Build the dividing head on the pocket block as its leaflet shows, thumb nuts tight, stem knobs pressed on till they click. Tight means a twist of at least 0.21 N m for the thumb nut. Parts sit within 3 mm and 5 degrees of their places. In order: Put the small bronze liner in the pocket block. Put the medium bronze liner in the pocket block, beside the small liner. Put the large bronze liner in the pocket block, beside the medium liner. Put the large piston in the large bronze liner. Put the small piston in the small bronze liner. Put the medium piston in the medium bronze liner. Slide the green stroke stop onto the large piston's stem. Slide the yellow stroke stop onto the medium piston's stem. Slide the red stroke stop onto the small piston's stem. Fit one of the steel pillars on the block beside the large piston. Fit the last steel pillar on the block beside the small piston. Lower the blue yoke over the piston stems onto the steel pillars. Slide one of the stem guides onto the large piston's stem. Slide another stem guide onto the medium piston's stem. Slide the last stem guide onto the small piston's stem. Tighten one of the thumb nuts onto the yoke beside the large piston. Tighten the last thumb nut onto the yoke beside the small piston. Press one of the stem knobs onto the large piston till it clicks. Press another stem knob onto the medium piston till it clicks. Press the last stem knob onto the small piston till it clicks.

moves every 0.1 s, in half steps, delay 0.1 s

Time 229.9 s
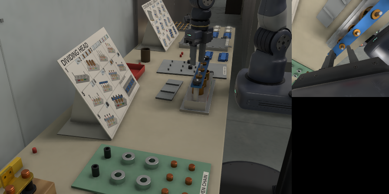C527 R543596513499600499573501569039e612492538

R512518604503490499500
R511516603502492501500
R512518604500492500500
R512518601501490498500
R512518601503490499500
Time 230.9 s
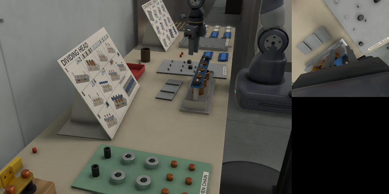C527 R549606570500600499559501581036e610493548

R511516603500490500500
R510518605501490498500
R510518605503490499500
R509518602503490499500
R508522599503492499500
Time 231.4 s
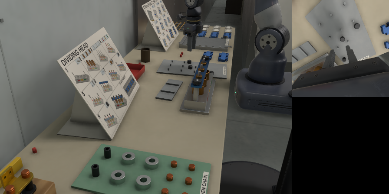C527 R552611599500600499551501586036e602496560

R507540587502492501500
R506558567502494501500
R504556537
R501542513
R500524500
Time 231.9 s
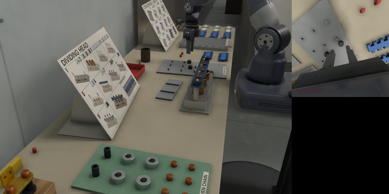C527 R554622619500600500546501589036e594503575

hold
R501500498500498500500
hold
hold
R500510500
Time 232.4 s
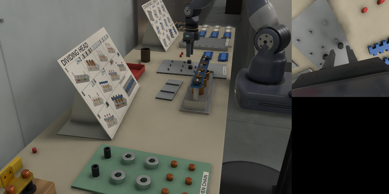C527 R554626619500600500545500589036e593504577

R502522501
R502532501
R503534499
R501532498
R501524498
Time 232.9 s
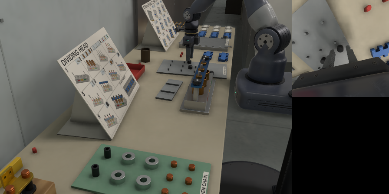C527 R554632620500600500545500589036e590507580

R500512500
hold
hold
R503498499500500500476
hold
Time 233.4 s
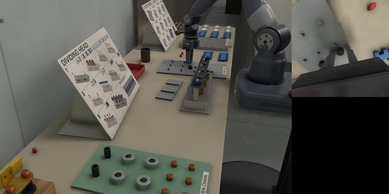C527 R554635620500600500545500589036e588509582

hold
hold
hold
hold
R500496500
R501480498
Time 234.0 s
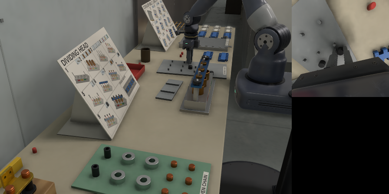C527 R554635620500600500545500589020e589509582

R501460496
R501440481500498500500
R502426465500496500500
R504432440500492500500
R503448420500490500500
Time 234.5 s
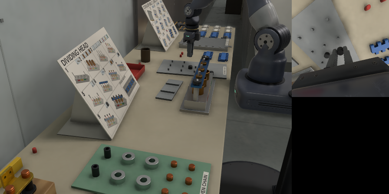C527 R554623616500600500544500590020e595502573

R500458409500488500500
R502466407498488499500
R503468408497488501500
R504468407499486502500
R504466404499486502500
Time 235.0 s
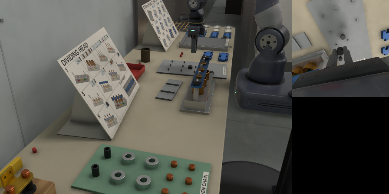C527 R554611592500600501534500594020e606494556

R502468407498488499500
R502468407498488499500
R500468409497488501500
R501466405497486501500
R500468409499486502500
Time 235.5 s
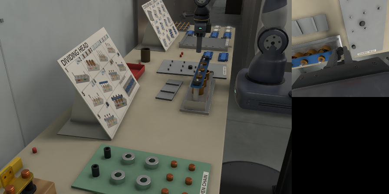C527 R555602565499600501522500598020e619491544

R501470419499490502500
R501478433498492499500
R499494461498494499500
R498506482
R499508494
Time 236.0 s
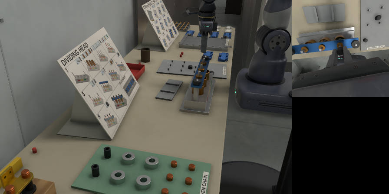C527 R555596545499600501513499599020e627491542

hold
hold
hold
R505512503
R509526504
R508528503
